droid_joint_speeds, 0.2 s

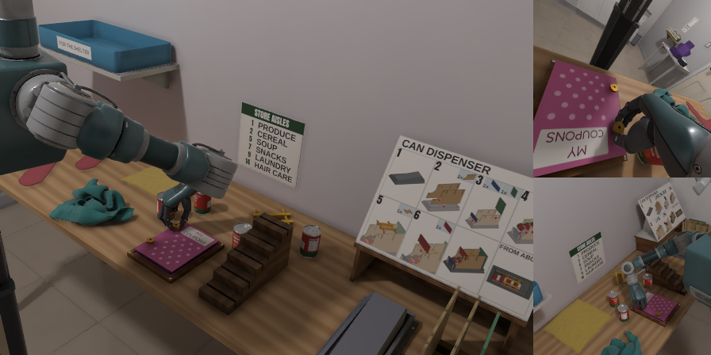R joints 60 15 -92 67 102 -83 -113, 426 20 46, -1 -1 -100, -94 33 0, 16, tips 15 32 125, 24 64 126, 6 62 126, -10 41 65, -22 40 58. Torso joints 827. Base. Camera -227 -974 861, 63 62 -47, 73 -68 10

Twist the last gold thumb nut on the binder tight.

[-0.10, 0.24, 0.15, 0.23, 0.01, 0.36, 0.58, 1.00, 0.004, 0.028, -0.014, -0.002, -0.010, -0.004, -0.003, -0.019, -0.009, 0.000, -0.001, -0.007, 0.005, 0.000, -0.007, 0.000, 0.000, 0.000, 0.00]
